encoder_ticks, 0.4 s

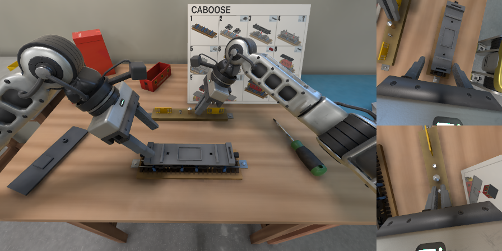R joints 60 21 -53 81 -105 89 -41, 510 -36 31, 0 44 -90, 100 -1 0, 9. L joints 49 43 -41 128 -94 93 -17, 342 85 96, 1 -50 -87, -100 -3 0, 68. Torso joints 454. Base. Head 0 48. Camera 119 0 386, 67 0 -74, 0 -100 0
2736,2285,1450,2970,852,3059,1581,9,2609,2534,1583,3509,979,3104,1860,68,454,0,0,2048,2047,2594

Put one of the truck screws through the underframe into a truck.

2739,2285,1450,2971,854,3062,1583,6,2609,2534,1583,3509,979,3104,1860,68,454,0,0,2048,2046,2593
